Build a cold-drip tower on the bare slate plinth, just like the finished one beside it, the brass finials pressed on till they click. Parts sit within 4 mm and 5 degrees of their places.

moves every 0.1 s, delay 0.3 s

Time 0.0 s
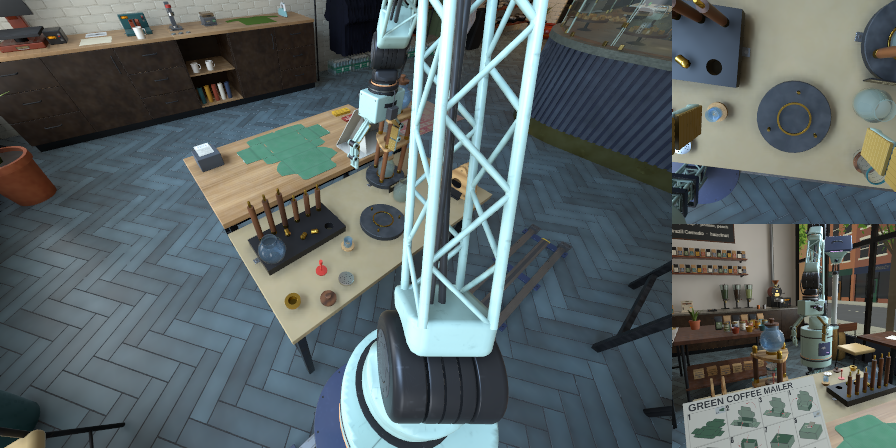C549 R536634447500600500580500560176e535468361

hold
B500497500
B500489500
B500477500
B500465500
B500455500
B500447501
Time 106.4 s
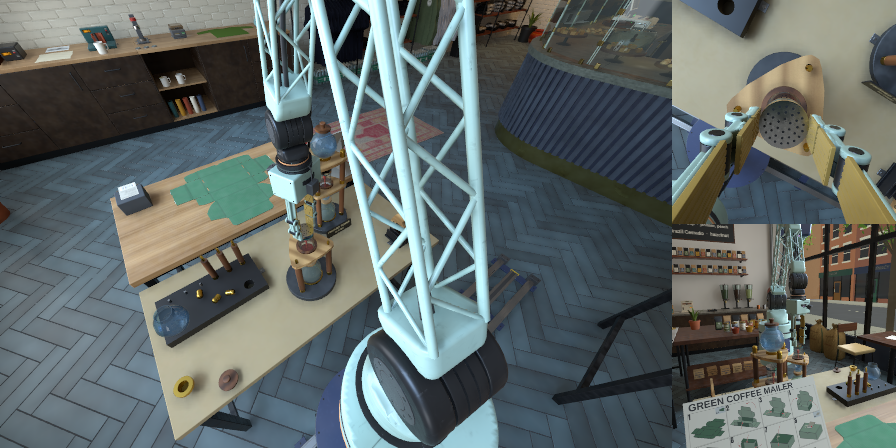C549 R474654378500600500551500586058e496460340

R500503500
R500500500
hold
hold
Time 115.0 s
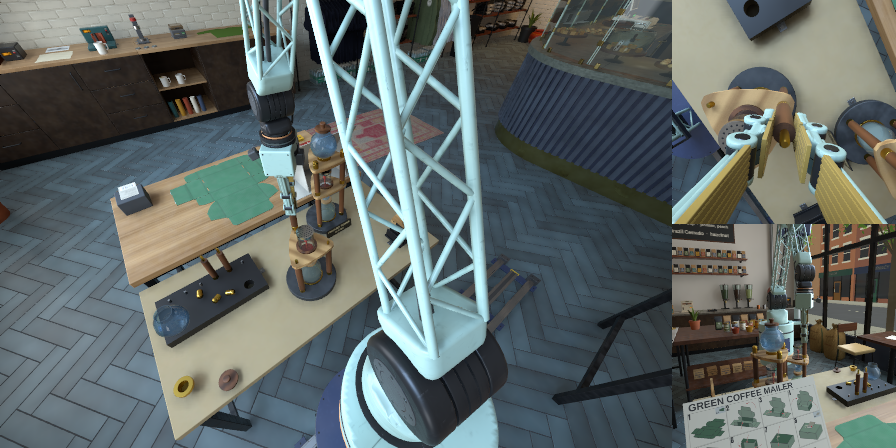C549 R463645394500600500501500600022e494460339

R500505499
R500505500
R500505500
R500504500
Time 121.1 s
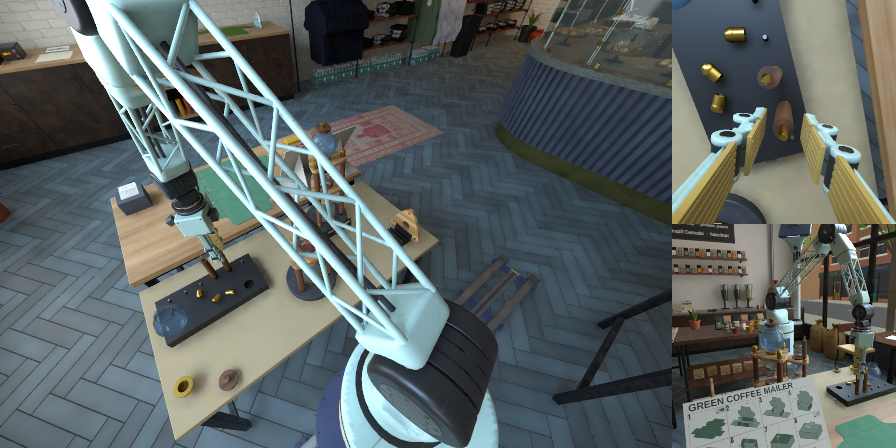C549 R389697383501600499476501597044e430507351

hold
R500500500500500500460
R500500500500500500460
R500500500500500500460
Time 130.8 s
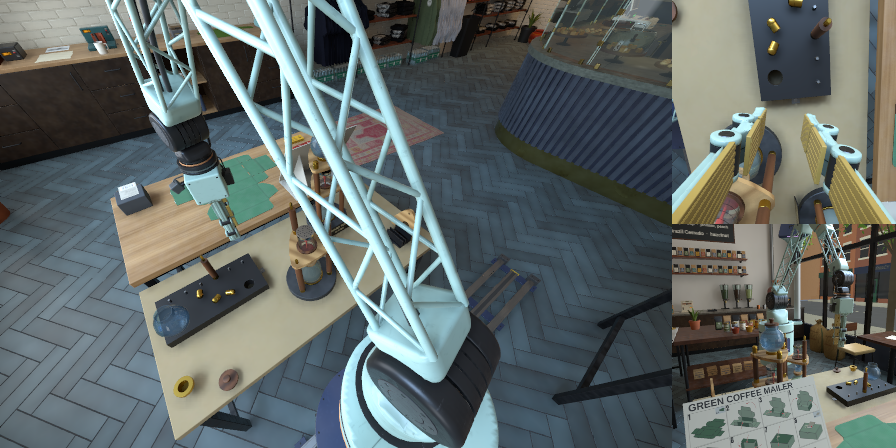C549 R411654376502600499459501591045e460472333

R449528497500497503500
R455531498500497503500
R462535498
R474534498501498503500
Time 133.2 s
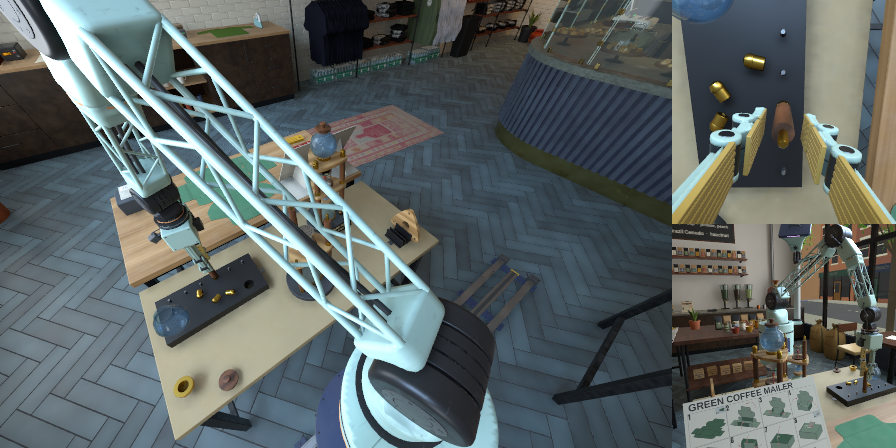C549 R377699374500600500452500587045e423510344

hold
R500500500500500500465
hold
R500499500
R500492500
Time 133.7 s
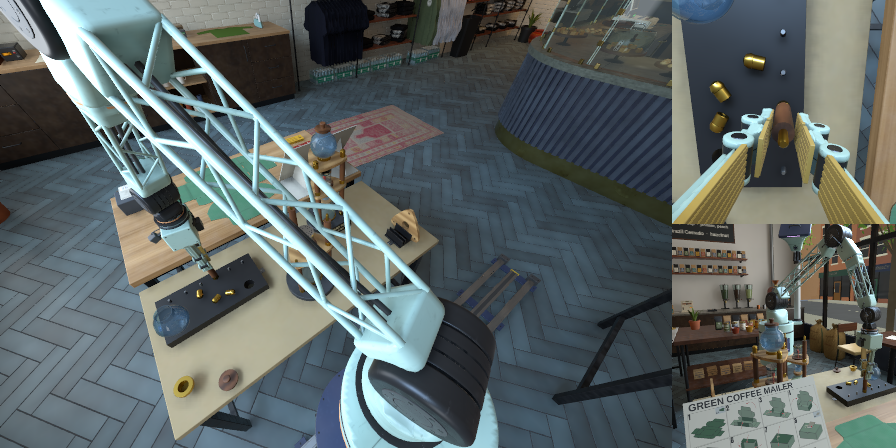C549 R377699374500600500452500587023e423510343

R500484500
R501479499
R504479499
R513478498
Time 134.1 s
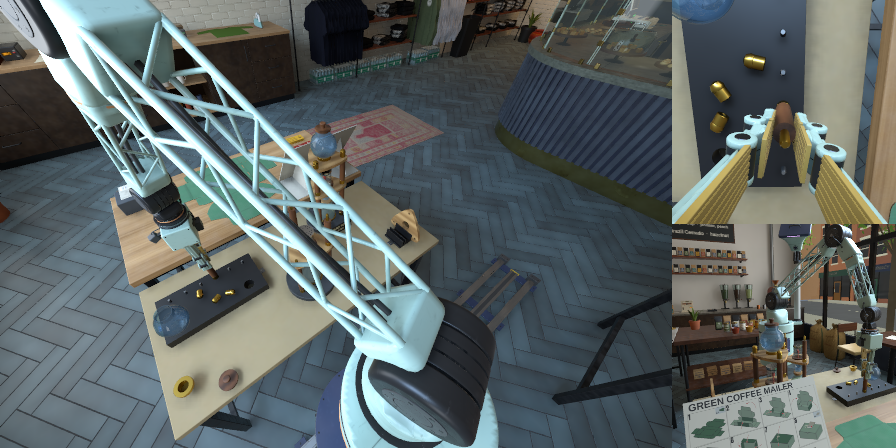C549 R378697374500600500452500587022e424507342

R523477497
R534474496
R543471494
R547470493
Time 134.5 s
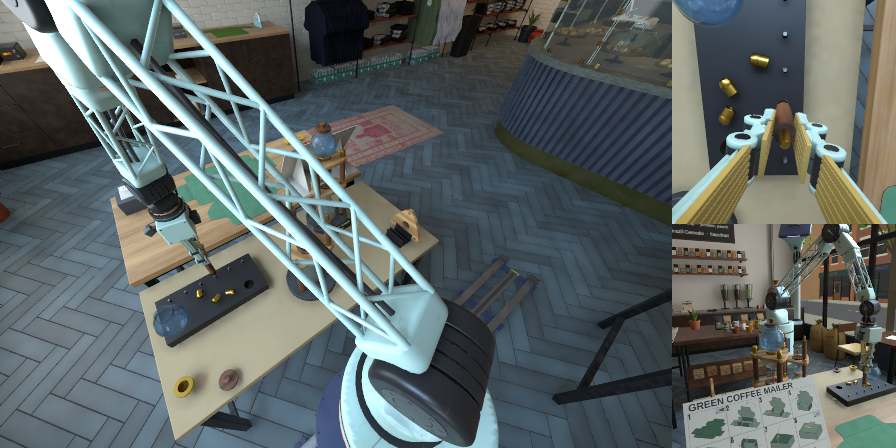C549 R381688373499600501451499587022e431499340

R549471493
R549472493
R550472493
R549472493
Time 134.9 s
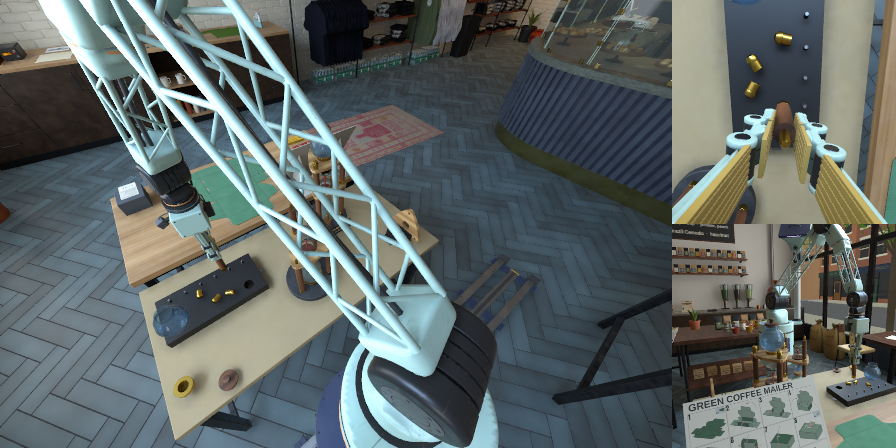C549 R399676371497600501452498587022e445484338

R549473493
R549472492
R549473493
R549473493
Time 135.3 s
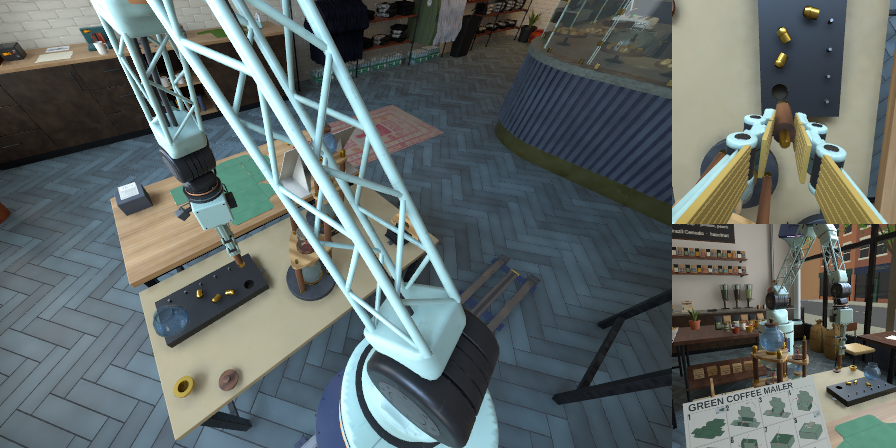C549 R420664368498600501452498587022e462471333

R549473493
R550474493
R551476493
R547482494
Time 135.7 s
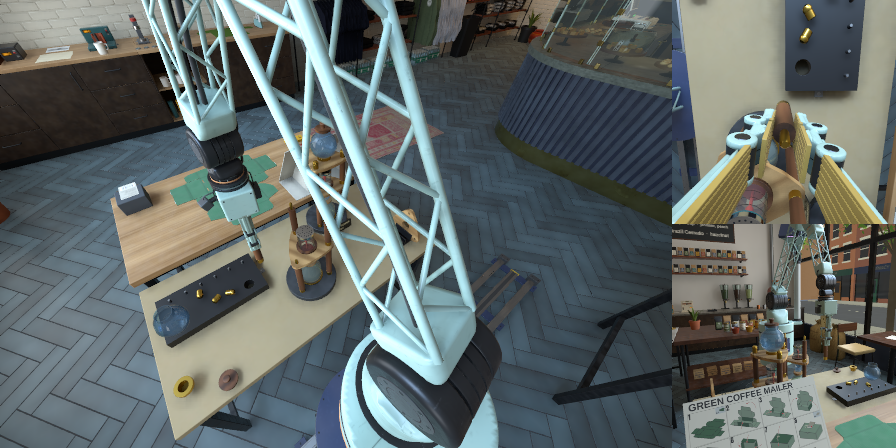C549 R438654365498600501451498587022e475462329

R541489494
R529499496
R517505498
R507506500
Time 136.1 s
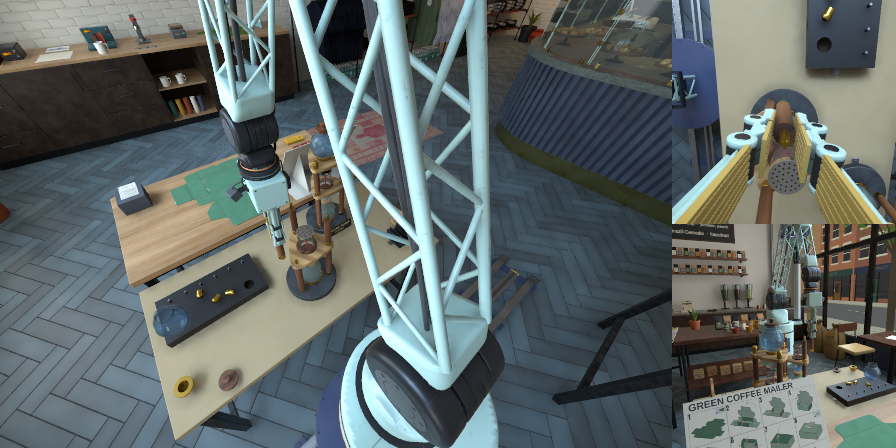C549 R461643362497600501452498587022e495452321

hold
hold
hold
hold
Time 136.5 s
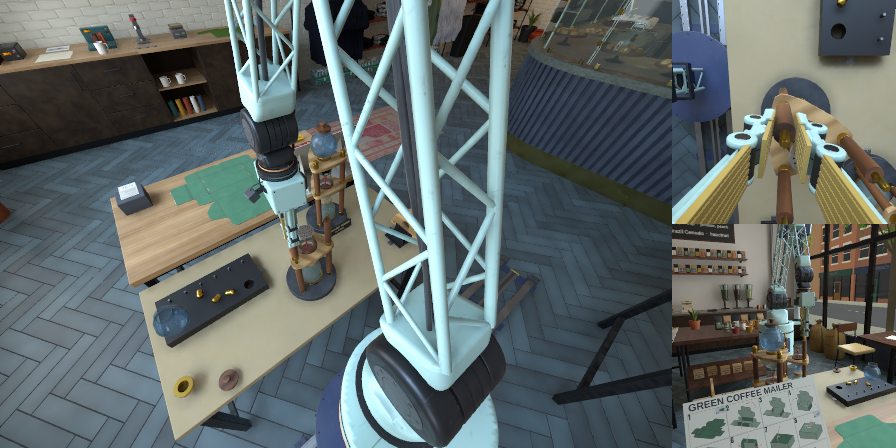C549 R468645361499600500452500588022e496452322

R500501500
R500502500501500501500
R500503500
R501504499
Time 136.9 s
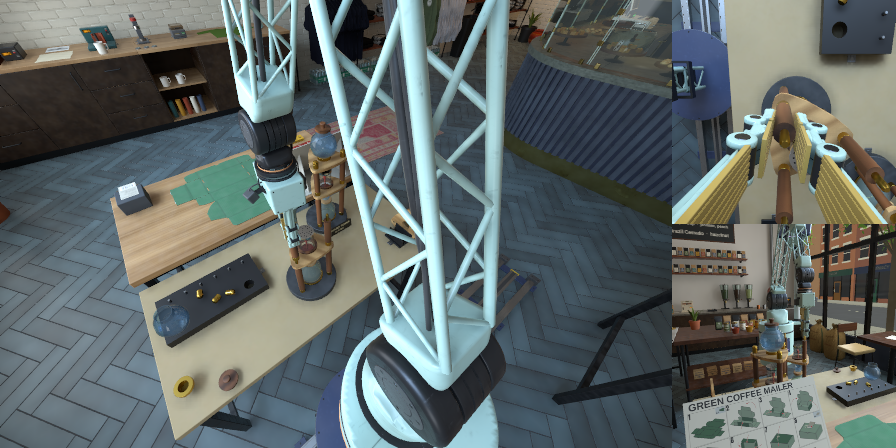C549 R467645361500600500451500587022e496453322

R500505500
R500505500
R500505500
R500505499
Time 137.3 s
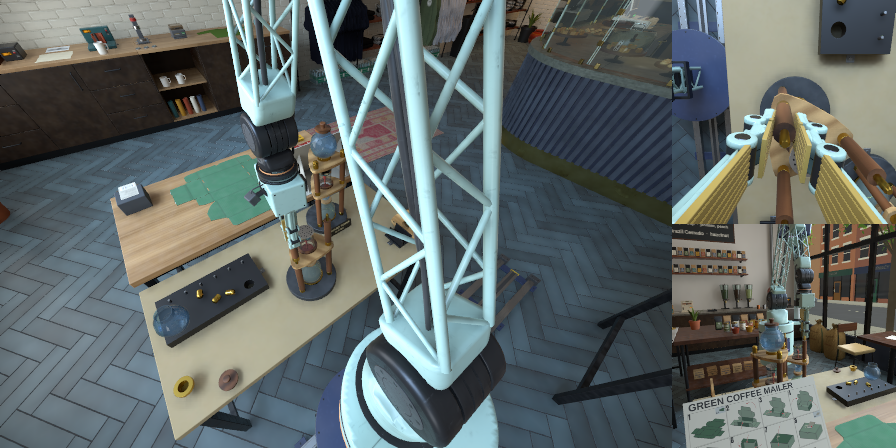C549 R467647361499600501451498587022e495453323

R500504500
R500504500
R500504500
R500505500
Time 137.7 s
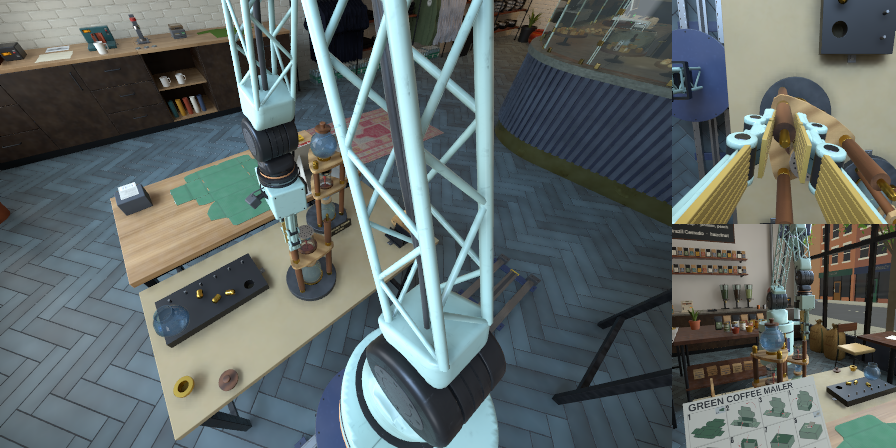C549 R467649361499600501451499587022e493454325

R501505500
R500505500
hold
R500500500
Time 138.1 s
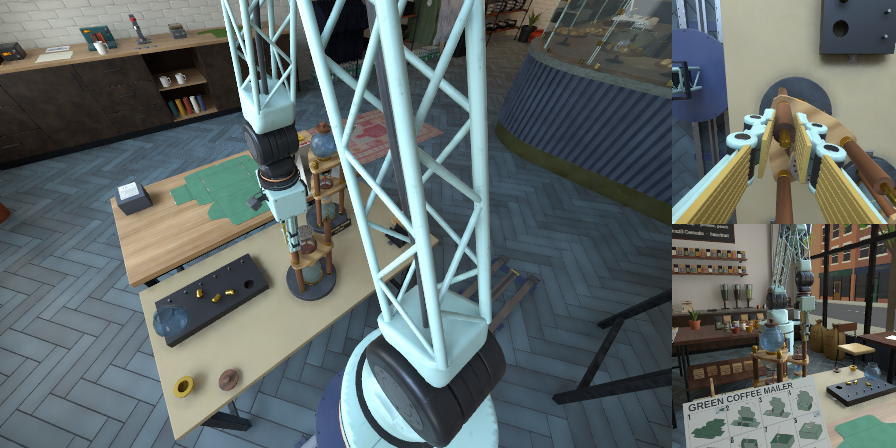C549 R467651361499600501451499587022e492455327

hold
hold
hold
hold
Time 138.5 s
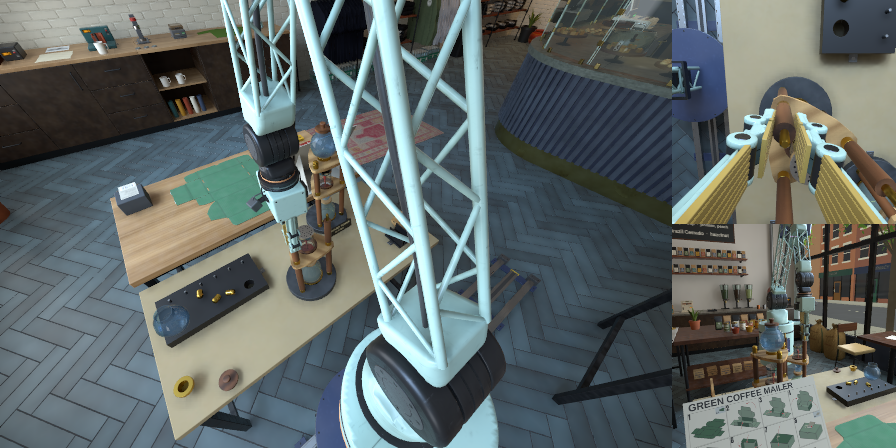C549 R467651361499600501451499587022e492456327

hold
R500500500500500500515
hold
hold
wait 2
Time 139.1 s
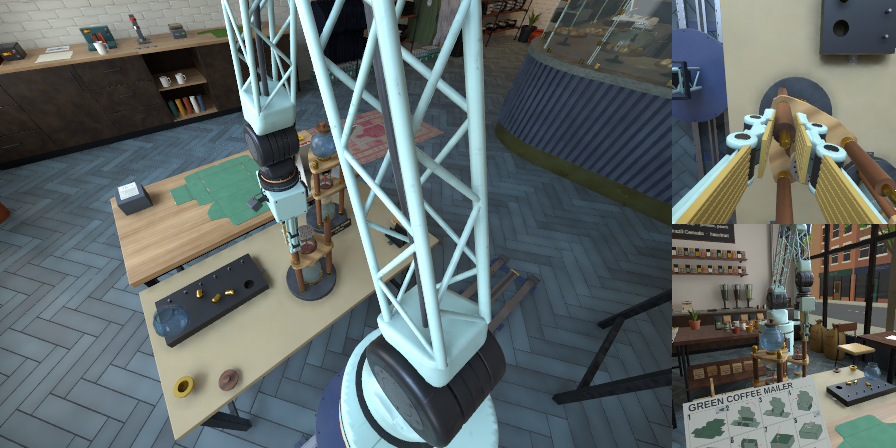C549 R467651361499600501451499587029e492456327

hold
R500497500
R500488500
R500479500
R500471499
R500467500
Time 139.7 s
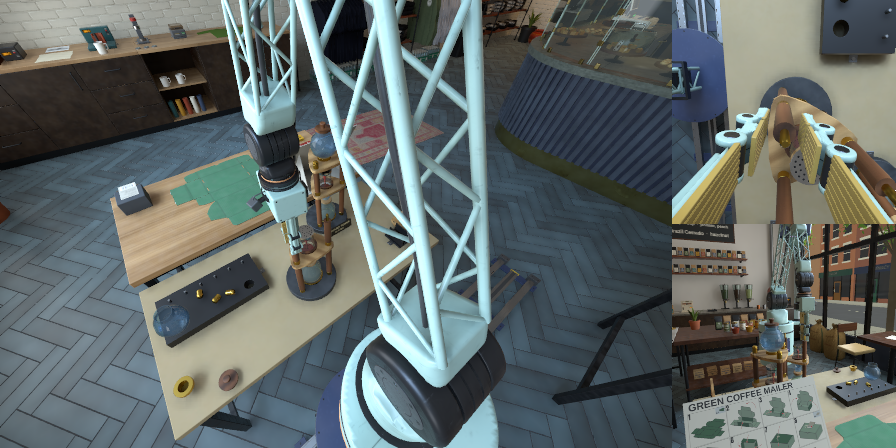C549 R468650361499600501451499587038e493454325

R501465501
R506468504
R514475511
R524484519499500500497
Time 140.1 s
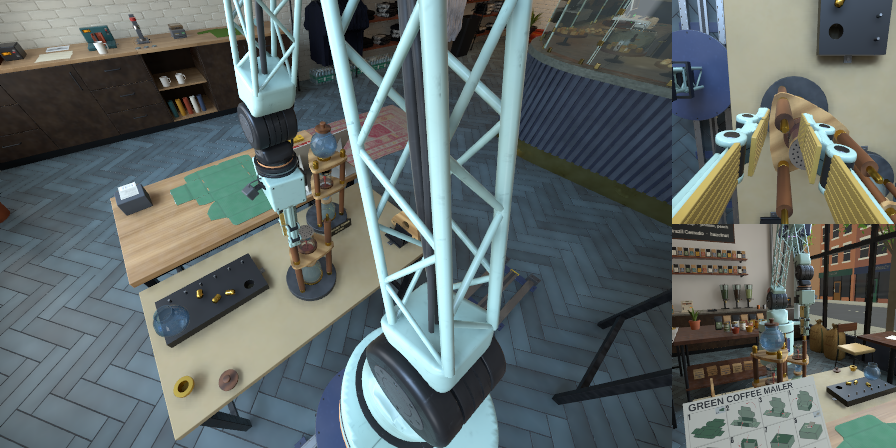C549 R467637361499600502451498587038e502448313

R535495527
R542506531
R545513533
R545517534
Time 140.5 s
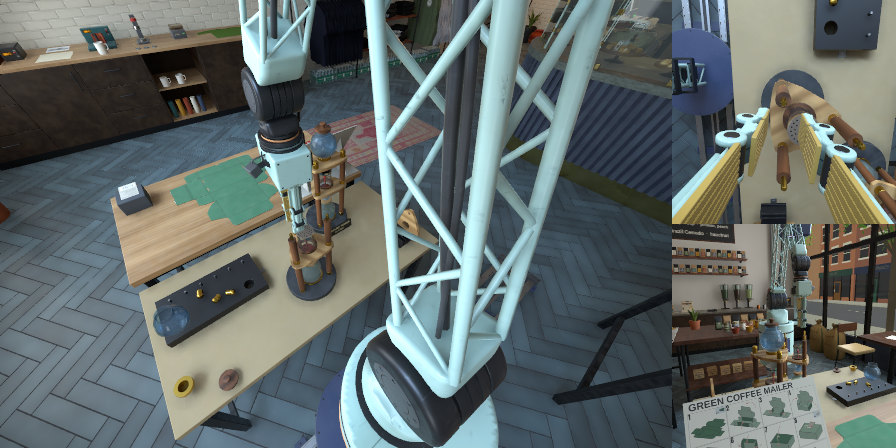C549 R475628366498600501451498587035e511446310

R544519533
R544521532502500497497
R543521532
R543521532502502496495
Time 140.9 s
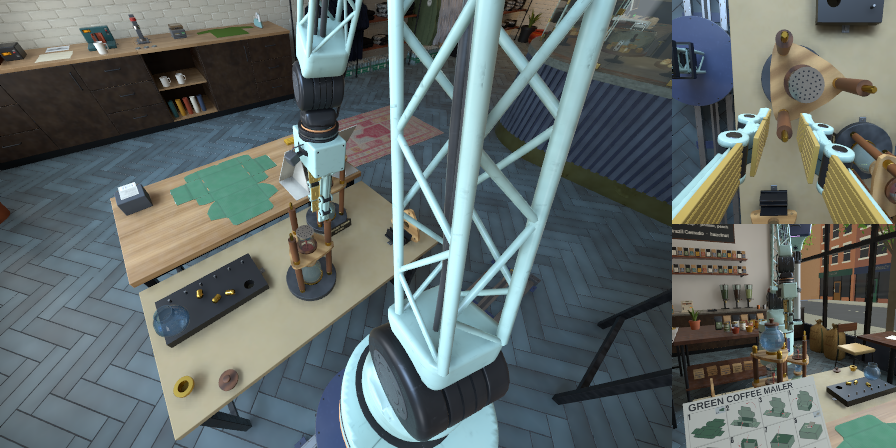C549 R493633380496600499451499587035e517449324

R543521533501506493500
R543522533500510491500
R541522535500512489500
R541522535500514488500
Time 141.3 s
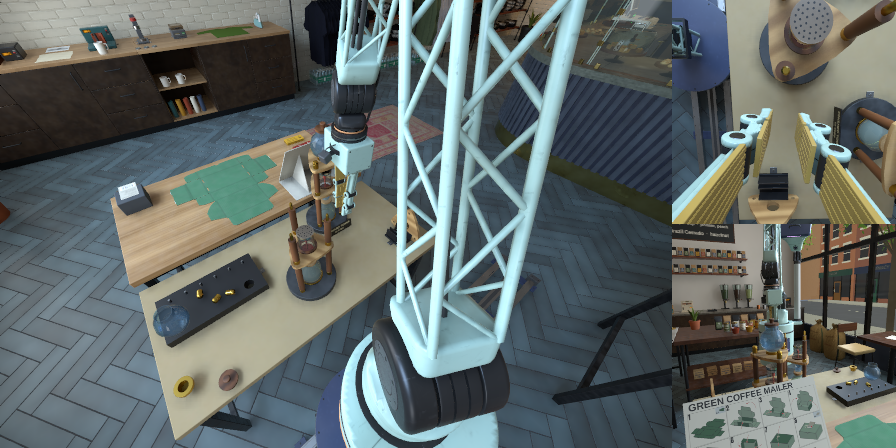C549 R511642393498600499453499588030e523455339

R539521536499515487500
R538520536499516487500
R536520536499516487500
R533519535500516487500
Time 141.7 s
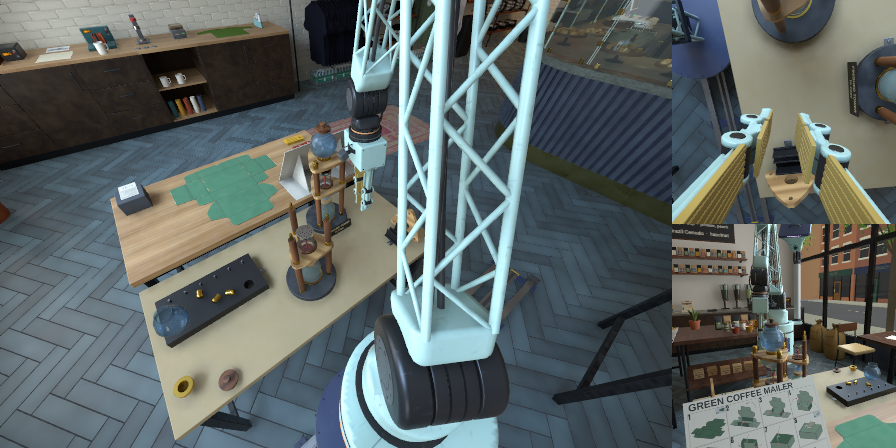C549 R528651408509600495470507595030e526465357

R531519535500516486500
R530518534499516486500
R529518534499516487500
R528518534499516487500
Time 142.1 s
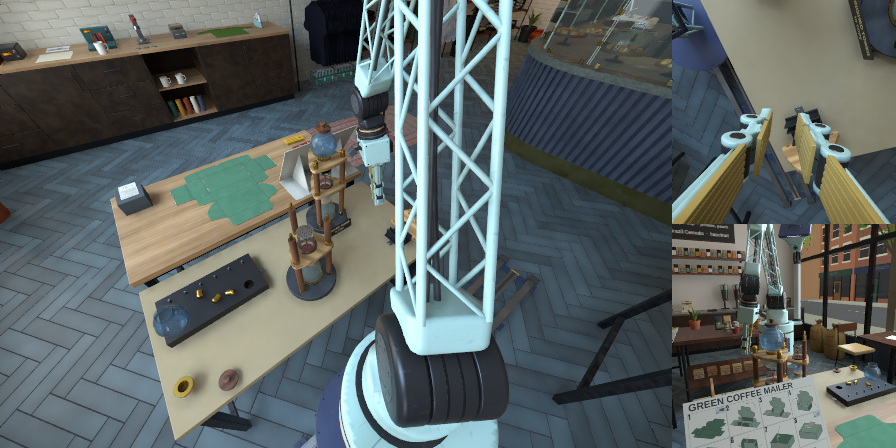C549 R542658422521597488495514599030e528477374

R527518534500515487500
R526519535499515487500
R526518535499515487500
R527519536499515488500
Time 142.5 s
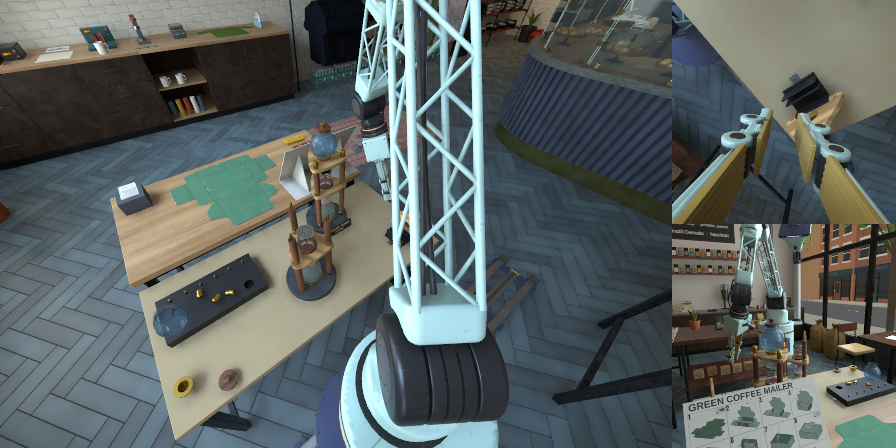C549 R554665436533592477522516596030e530493390

R528520536499516488500
R529520537499515488500
R528522538499515488500
R528522537499514488500
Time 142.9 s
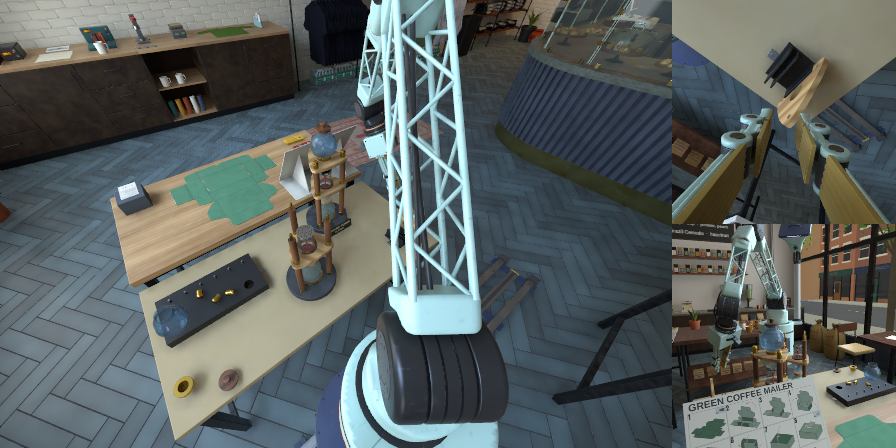C549 R565672451539585465546515588030e534513406

R528524537499512489500
R526524535500511490500
R523523528500509491500
R517522520500506493500
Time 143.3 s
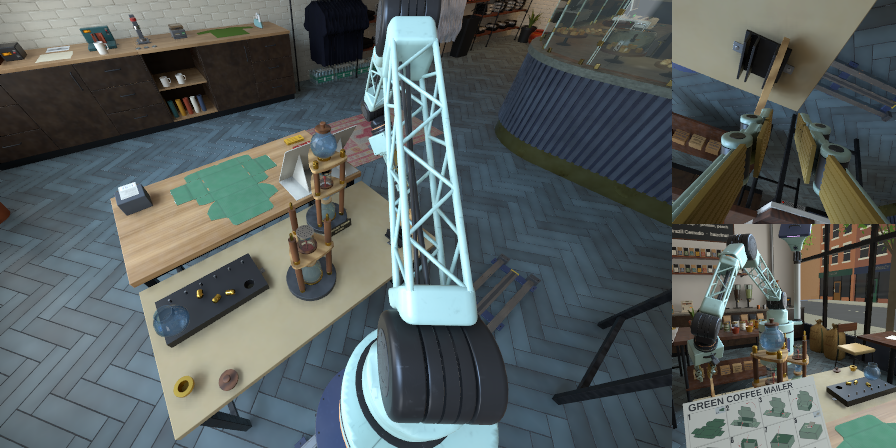C549 R575679465541579454565510576030e538533416

R508523507500504494500
R501523496501503495500
R497520489501502496500
R495514487500502497500
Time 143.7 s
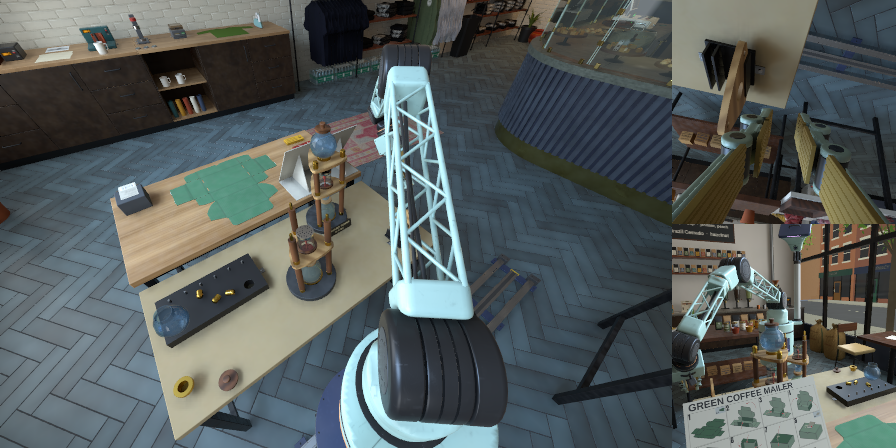C549 R585689477541573445577504564030e544562426

R497508491
hold
R500500500
hold
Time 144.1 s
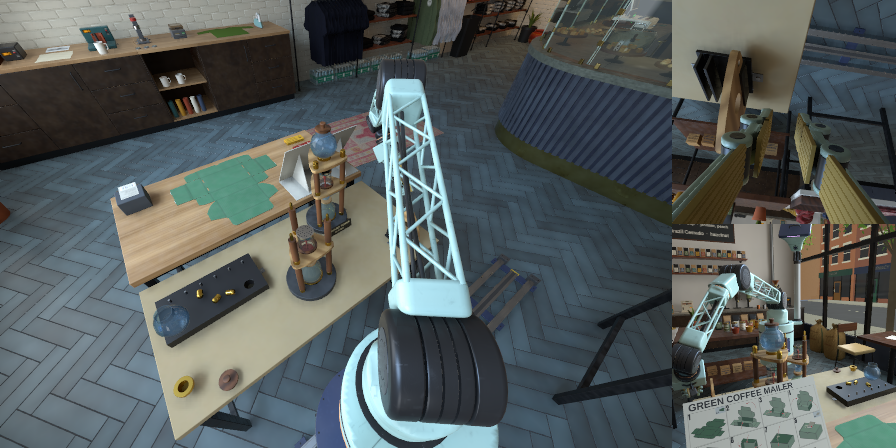C549 R584696473543570443580500560030e543565427

R499501499
R498504494
R495507487
R486508478
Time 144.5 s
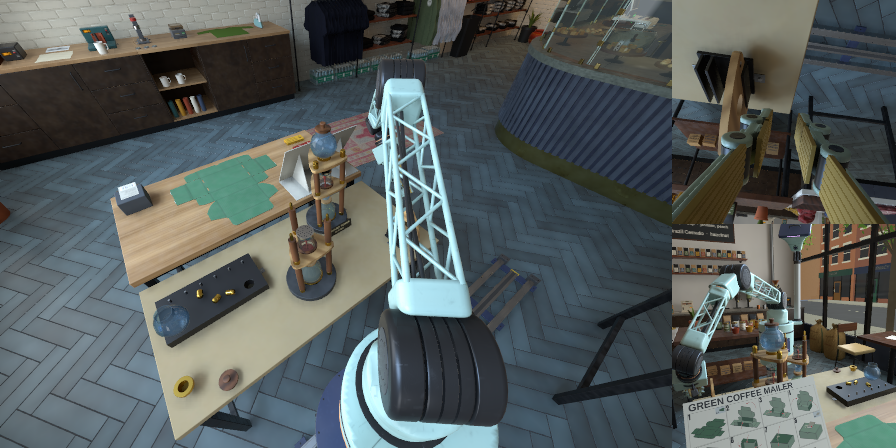C549 R584696473543571444580500560030e543565427

R476507472
R472506470
R475506471
R486510476
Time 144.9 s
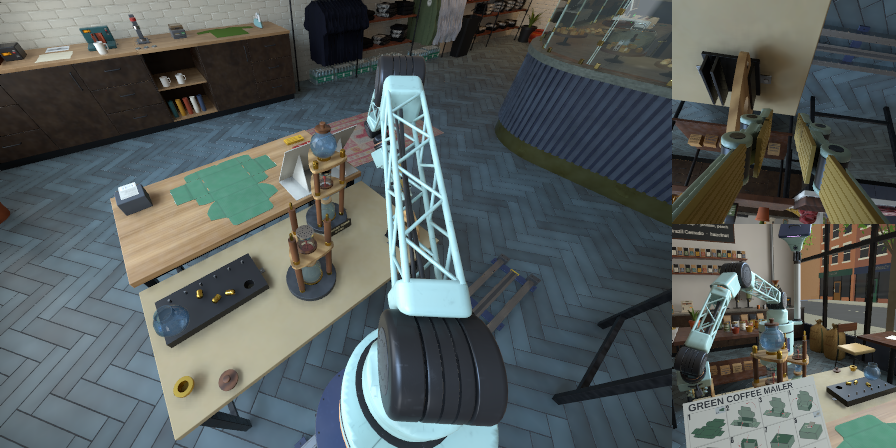C549 R580699466543570444580500561030e539559426

R497512481
R507517484
R511519484
R511518486
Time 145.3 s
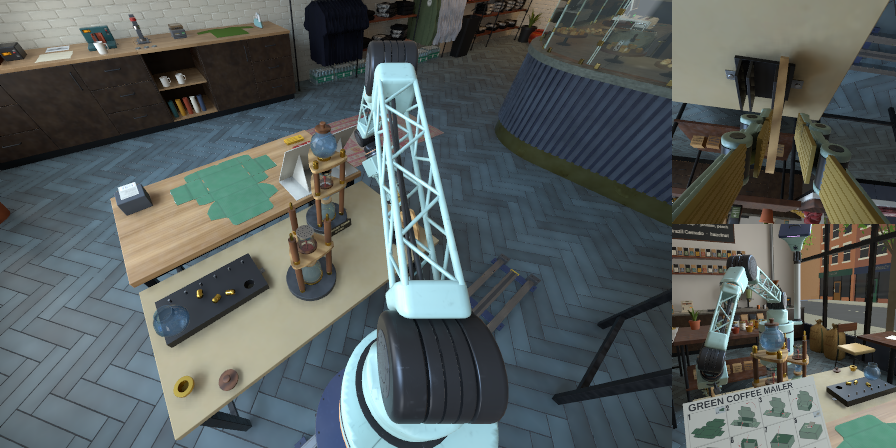C549 R572703455544570445579499561030e535554425

R508513490
R504506495
hold
R500500500
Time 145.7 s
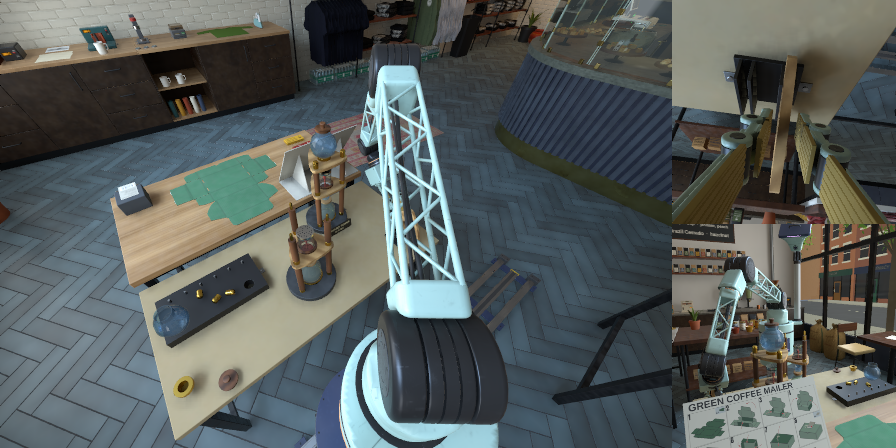C549 R575711448543570443580500560030e538557425

R500500500501500501470
hold
R500499500500500500500
hold
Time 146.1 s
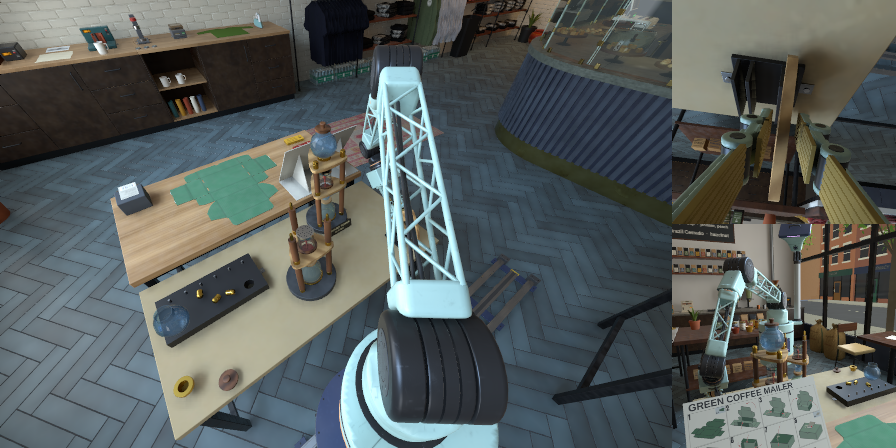C549 R576712448543571444580500560030e538556425

hold
hold
R500499500
R500491500
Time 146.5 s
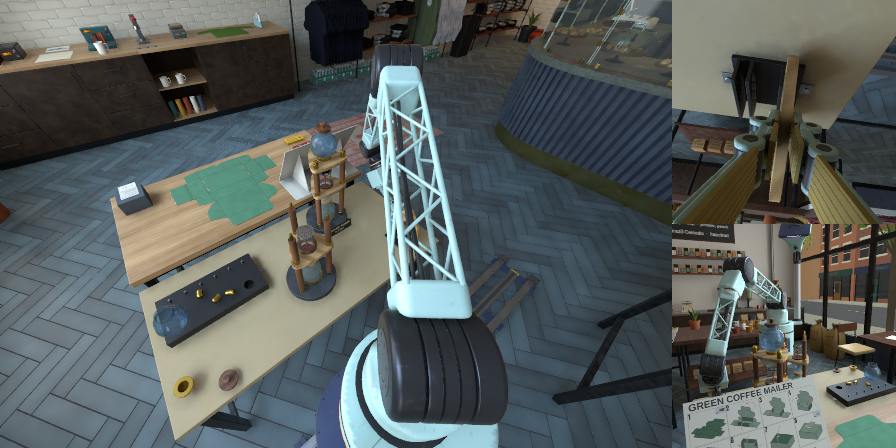C549 R576711448543571444580500560011e538556425

R500482500
R500473500
R500468500
R500460501
